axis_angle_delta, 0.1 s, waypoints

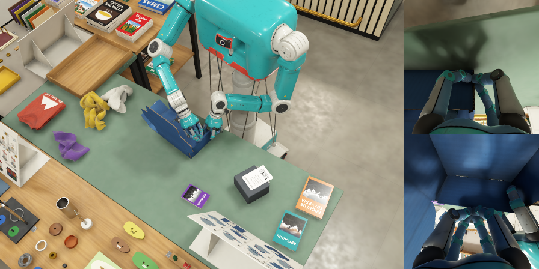R 437 115 88, 7 64 -76, -79 50 35, 0, tips 0 -6 123, 7 0 123, 0 7 125, -7 0 125. L 357 112 27, 33 1 -94, -70 67 -24, 7, tips 0 8 116, 8 0 117, 0 -12 119, -14 0 120. Base. Camera 994 894 1501, -34 -46 -82, -72 69 -8

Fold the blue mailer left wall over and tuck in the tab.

right position: 0.0 -0.3 -0.8; rotation: -0.61 0.44 -0.66 0.2; thumb: 0.0 0.8 -0.5; index: -1.0 0.0 -0.6; middle: 0.0 -1.5 -1.0; ring: 1.4 0.0 -0.9
left position: 0.0 0.0 0.0; rotation: -0.58 -0.07 -0.81 0.6; gripper: 0.0; thumb: 0.0 -0.6 -0.4; index: -1.8 0.0 -1.3; middle: 0.0 2.2 -1.6; ring: 2.2 0.0 -1.6
base: -0.1 0.0 0.1
